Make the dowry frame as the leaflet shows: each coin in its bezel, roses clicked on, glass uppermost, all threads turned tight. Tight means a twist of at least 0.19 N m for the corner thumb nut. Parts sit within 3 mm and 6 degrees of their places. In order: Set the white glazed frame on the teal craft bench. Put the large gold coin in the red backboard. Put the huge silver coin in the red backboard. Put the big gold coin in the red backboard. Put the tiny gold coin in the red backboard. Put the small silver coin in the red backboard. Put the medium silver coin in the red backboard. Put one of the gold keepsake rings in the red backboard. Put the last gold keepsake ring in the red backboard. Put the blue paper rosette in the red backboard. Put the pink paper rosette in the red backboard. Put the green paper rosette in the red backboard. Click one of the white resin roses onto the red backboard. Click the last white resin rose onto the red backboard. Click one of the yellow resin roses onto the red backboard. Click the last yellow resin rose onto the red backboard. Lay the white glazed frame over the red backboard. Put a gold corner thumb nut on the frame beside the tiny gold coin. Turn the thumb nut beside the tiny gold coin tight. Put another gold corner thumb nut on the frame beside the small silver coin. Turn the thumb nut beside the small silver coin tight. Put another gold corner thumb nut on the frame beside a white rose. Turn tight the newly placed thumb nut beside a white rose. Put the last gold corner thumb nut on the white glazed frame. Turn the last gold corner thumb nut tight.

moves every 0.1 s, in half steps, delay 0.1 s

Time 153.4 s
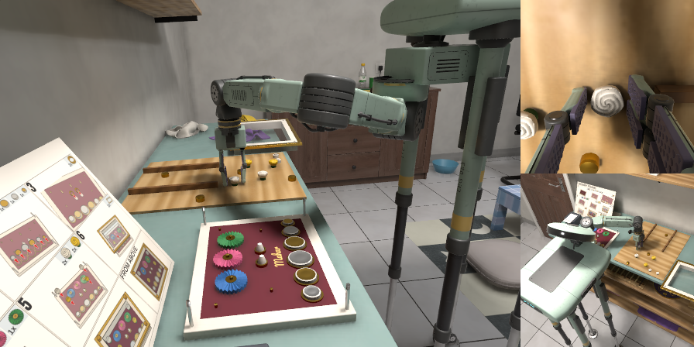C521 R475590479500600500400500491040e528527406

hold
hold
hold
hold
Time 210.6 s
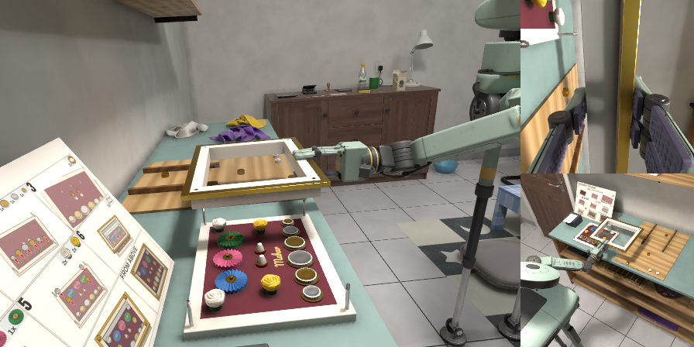C521 R520568435400498490502400500035e647528394

R500494502e503512495
Re505510497
R500494502500502508500e503510495
Re503512495
Re505512497
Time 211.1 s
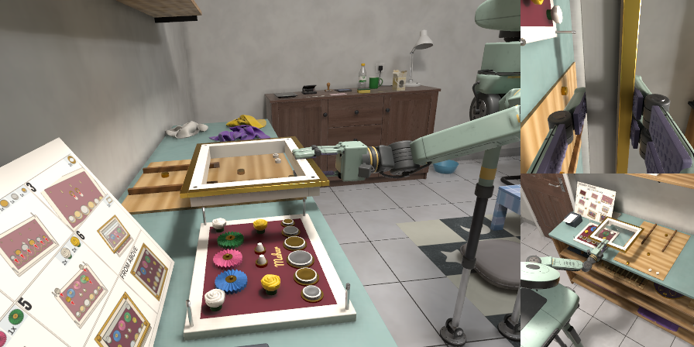C521 R520567435400497492503400500035e647528394

R500496500499498504500e503508495
Re501512494
Re505514495
Re505516495 B501502500
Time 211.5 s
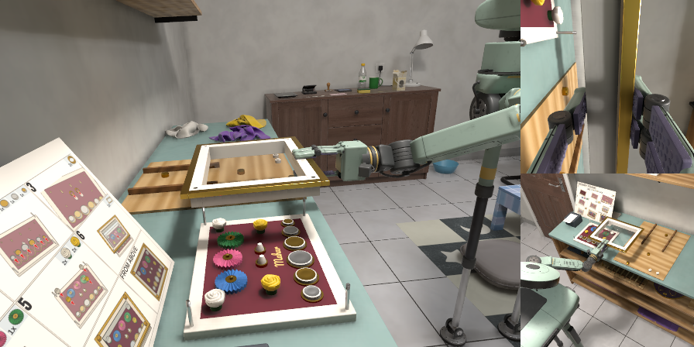C521 R520567435400498491502400500035e647528394

Re505514497 B501506500
Re505512497 B500513500
Re505512497 B499520500
Re505512497 B500526500
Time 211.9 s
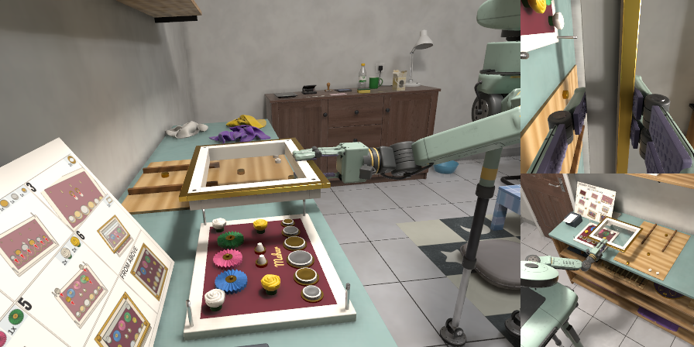C521 R520567432400498491502400500035e647528391

Re505512497 B500531500
Re505512497 B500535500
Re505514497 B500538500
Re505512497 B500540500
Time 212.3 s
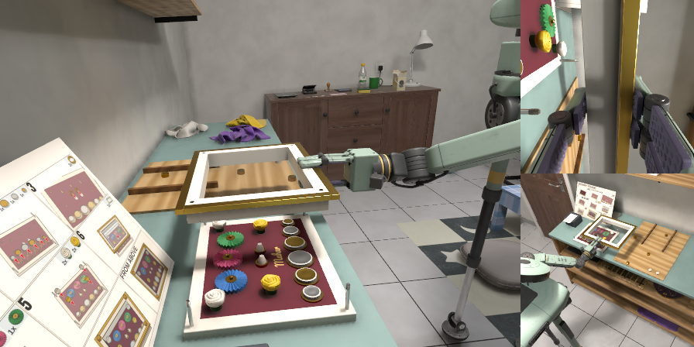C521 R522567418400498491502400500035e648528378

Re505512497 B500540500
Re505512497 B500539500
Re505512497 B500537500
Re505512497 B500535499
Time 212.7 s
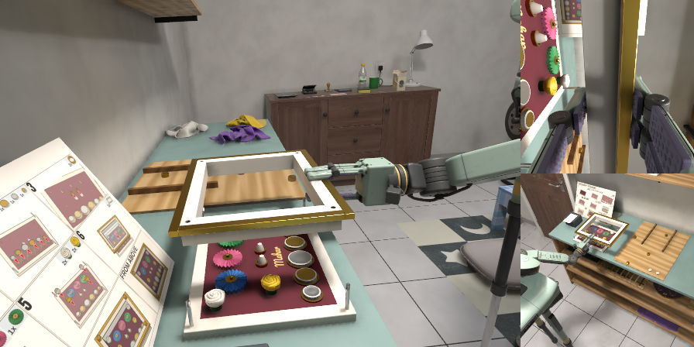C521 R523567400400498491502400500035e650528361

Re505512497 B500531499
Re505512497 B500524500
Re505512497 B500519500
Re505512497 B500512500
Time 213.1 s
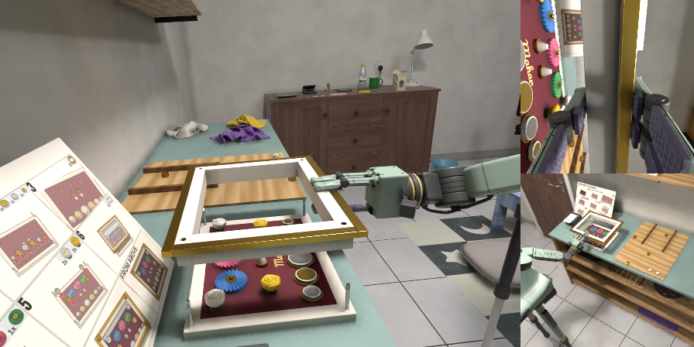C521 R525567388400498491502400500035e651528348

Re505512497 B500506500
Re505512497
Re505512497
Re505512497
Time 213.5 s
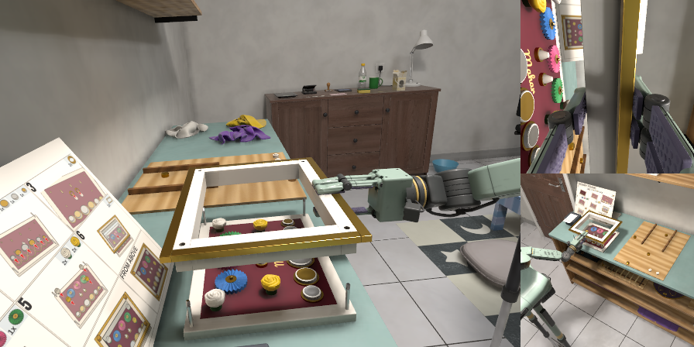C521 R525567386400498491502400500035e652528344

Re505512497
Re505512497
Re505512497
Re505512497
Re505512497
Re505512497
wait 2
R500506500
R500518500
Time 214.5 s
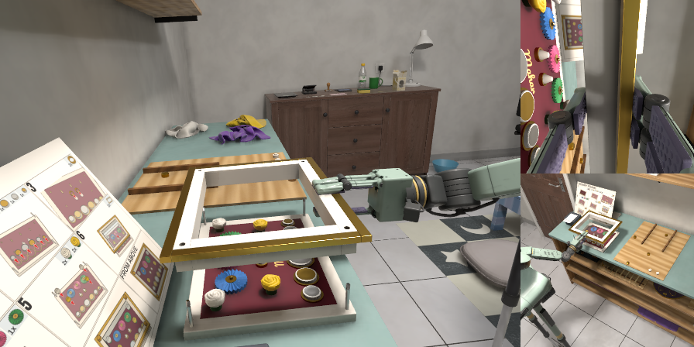C521 R525567386400498491502400500035e652528344

R500528498
R500532498
R500528498
R500518500
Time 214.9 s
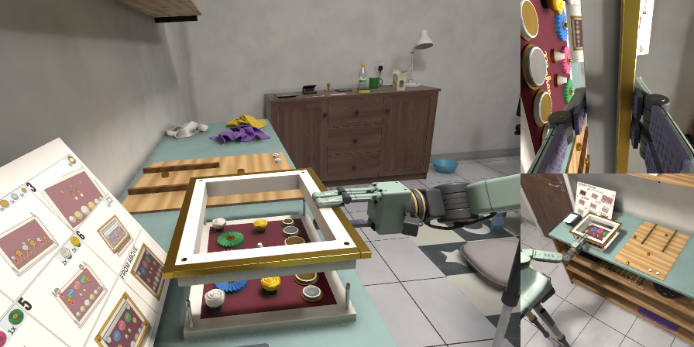C521 R525574385400498491502400500035e651534343

R500508500e494504499
Re494498501
Re498506498
Re503512496
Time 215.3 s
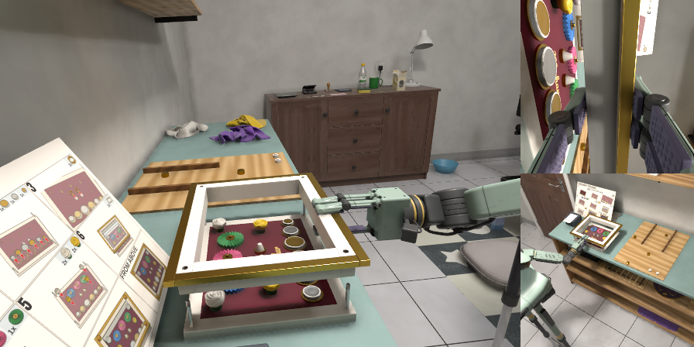C521 R525577385400498491502400500035e649535343

Re503514496
Re503514496
Re501512496
Re501514496
